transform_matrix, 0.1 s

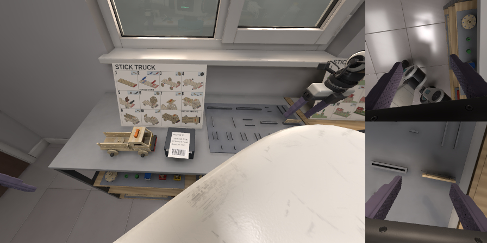R 177 -718 89, 11 -7 -99, -53 -85 0, 88. L 380 280 147, -1 1 -100, 82 -57 -1, 86. Base. Head -33 49. Camera 135 -43 499, 55 -36 -75, -55 -84 0
right matrix: 0.839 -0.532 0.111 0.177 -0.528 -0.847 -0.069 -0.718 0.131 0.000 -0.991 0.089; gripper: 0.088
left matrix: 0.575 0.818 -0.011 0.380 0.818 -0.575 0.007 0.280 0.000 -0.013 -1.000 0.147; gripper: 0.086
base: 0.000 0.000 0.000
head: -0.578 0.850

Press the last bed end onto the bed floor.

right matrix: 0.810 -0.575 0.115 0.168 -0.569 -0.818 -0.080 -0.740 0.140 0.000 -0.990 0.080
left matrix: 0.575 0.818 -0.011 0.380 0.818 -0.575 0.008 0.280 0.000 -0.014 -1.000 0.147
